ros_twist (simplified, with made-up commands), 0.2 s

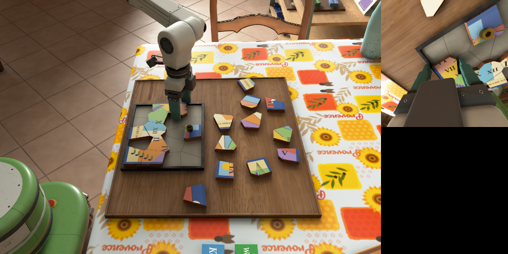R 646 98 34, 0 0 -100, -33 -95 0, 71. Base. Camera 730 -780 759, -5 74 -68, 100 3 -4

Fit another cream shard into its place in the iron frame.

twist: {linear: {x: 0.000, y: 0.000, z: 0.000}, angular: {x: 0.00, y: 0.00, z: 0.00}}
gripper: {position: 0.076}
cmd_vel: {linear: {x: 0.000, y: 0.000}, angular: {z: 0.00}}
